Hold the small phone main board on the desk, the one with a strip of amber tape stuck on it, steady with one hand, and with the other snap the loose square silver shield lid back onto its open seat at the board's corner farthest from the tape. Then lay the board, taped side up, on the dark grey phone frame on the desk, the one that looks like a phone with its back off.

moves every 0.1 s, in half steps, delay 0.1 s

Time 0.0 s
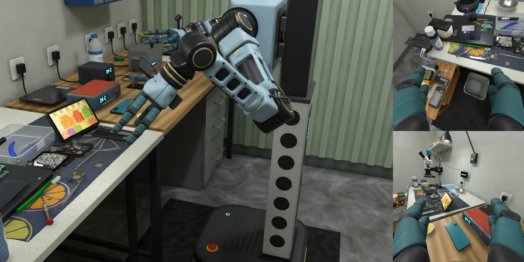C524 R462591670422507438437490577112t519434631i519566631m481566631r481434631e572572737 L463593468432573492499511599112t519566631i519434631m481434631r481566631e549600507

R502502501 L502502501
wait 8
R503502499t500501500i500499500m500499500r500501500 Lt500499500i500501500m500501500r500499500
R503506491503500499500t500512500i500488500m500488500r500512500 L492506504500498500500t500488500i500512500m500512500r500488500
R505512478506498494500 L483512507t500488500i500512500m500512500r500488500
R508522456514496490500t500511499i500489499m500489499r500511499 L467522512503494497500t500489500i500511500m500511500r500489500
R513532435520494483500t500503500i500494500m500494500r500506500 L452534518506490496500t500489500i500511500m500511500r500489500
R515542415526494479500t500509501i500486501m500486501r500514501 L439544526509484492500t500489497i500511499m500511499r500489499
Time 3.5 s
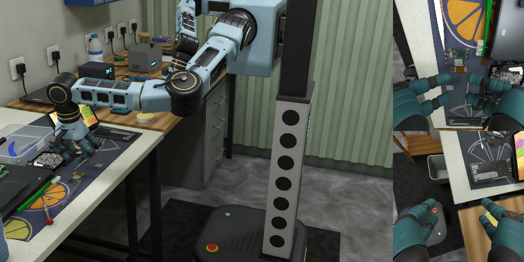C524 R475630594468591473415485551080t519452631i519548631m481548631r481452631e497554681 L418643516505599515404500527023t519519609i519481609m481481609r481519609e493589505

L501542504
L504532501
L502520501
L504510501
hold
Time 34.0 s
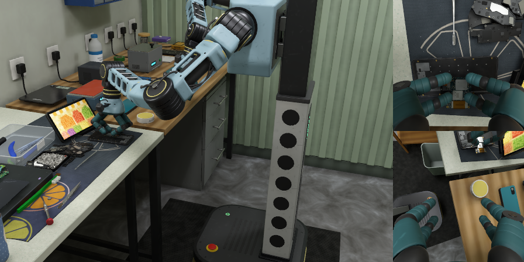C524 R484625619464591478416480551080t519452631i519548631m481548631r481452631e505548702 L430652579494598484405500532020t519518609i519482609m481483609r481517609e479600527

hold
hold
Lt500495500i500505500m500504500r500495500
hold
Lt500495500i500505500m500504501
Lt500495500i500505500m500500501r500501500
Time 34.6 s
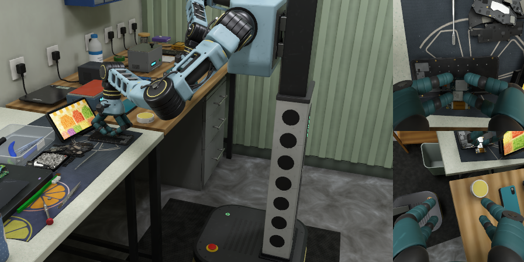C524 R484625619464591478416480551080t519452631i519548631m481548631r481452631e505548702 L430652579494599484405499532012t519514609i519486609m481484609r481515609e479600527

Lt500495500i500505500
Lt500495500i500505500m500499500
L502504501t500495500i500505500
Lt500495500i500505500
Lt500500499i500501499m500502500r500498500
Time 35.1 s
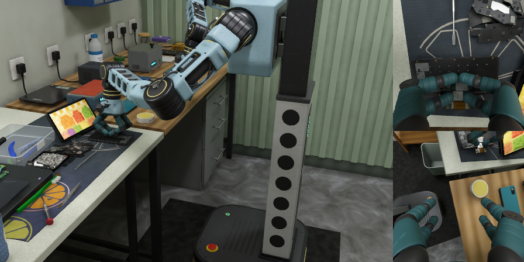C524 R484625619464591478416480551080t519452631i519548631m481548631r481452631e505548702 L430652579494599484405500532000t519507609i519493609m481484608r481516608e479600527

Lm500502499r500498499
hold
R502502501 Lt500499499i500502498m500503499r500497499
Lt500498498i500502498m500504498r500496498
hold
Lt500500499i500500499m500502500r500498500
Lt500500501m500502499r500498499
hold
L502502501t500499500i500501500m500503499r500497499
L502496501t500499499i500502499m500504498r500496498
L502488501
L503478499i500501500m500502499r500498499
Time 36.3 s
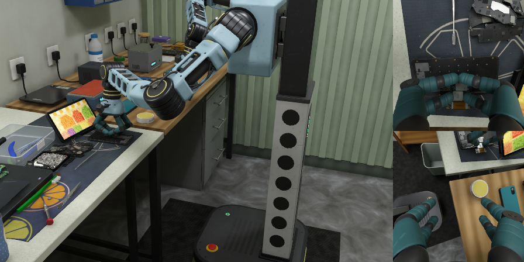C524 R484625619464591478416480551080t519452631i519548631m481548631r481452631e505548702 L430652579494599484405500532000t519507608i519493608m481484608r481516609e479600527

L501472496
L501470496
L501476498
hold
hold
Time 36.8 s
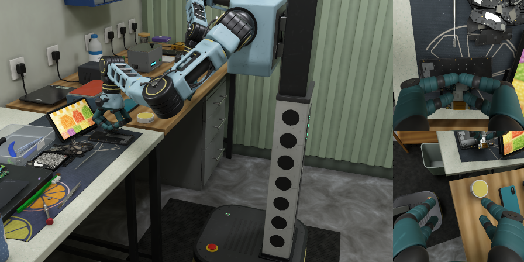C524 R484625618464591478416480551080t519452631i519548631m481548631r481452631e505548702 L430646578494599484405499532000t519507608i519493608m481484608r481516609e479598526

hold
hold
L501504492500498500500
L500506481499496502500
L497512472499494502500
L497518470500492500500
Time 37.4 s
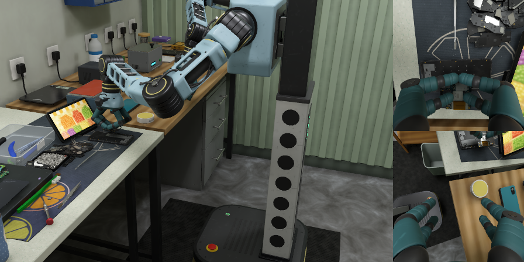C524 R484625619464591478416480551080t519452631i519548631m481548631r481452631e505548702 L429647576494598484405499531000t519507608i519493608m481484608r481516609e479598524

L496522473500492500500
L498524480
L500522487
L501516496
L503510499
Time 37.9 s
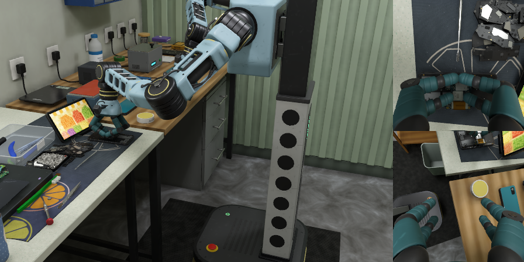C524 R484625618464591478416480551080t519452631i519548631m481548631r481452631e505548702 L428651571495598483404499527000t519507608i519493608m481484608r481516609e481598522

L502506501
L502504501
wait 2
Lt500501500i500499500
L502500501t500506501i500495501m500499500r500501500
Lt500511501i500490501m500497500r500503500
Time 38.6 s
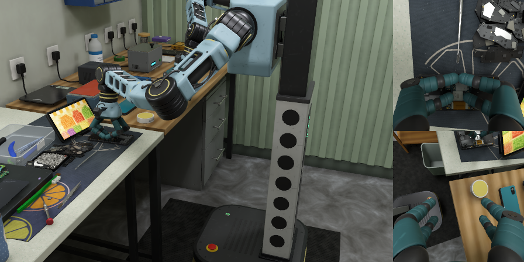C524 R484625618464591478416480551080t519452631i519548631m481548631r481452631e505548702 L428652571495598483404499527000t519508608i519492608m481484608r481516609e481598522

L502498501t500511501i500489501m500496501r500504501
L502496501
L502492501t500503500
L504484501m500499500r500501500
L505474497
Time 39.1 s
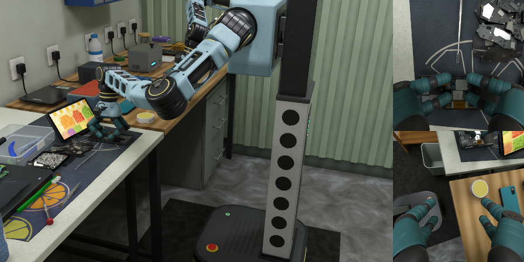C524 R484625618464591478416480551080t519452631i519548631m481548631r481452631e505548702 L428651571494598483404499527022t519519609i519481609m481481609r481519609e481597522

L512458489503500505500
L518444478505500510500
L528430465507500517500
L536420455510502520500
L541410446513502525500
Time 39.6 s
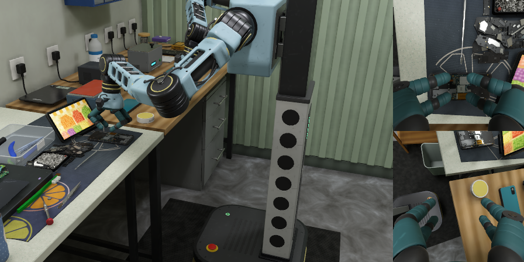C524 R484625618464591478416480551080t519452631i519548631m481548631r481452631e505548702 L431640567487598487404491527023t519520609i519481609m481480609r481520609e486590511

L544408443513502525500
L543412447513502525500
L537424457510504520500
L530442472508504515500
L521460482506502508500e542360495
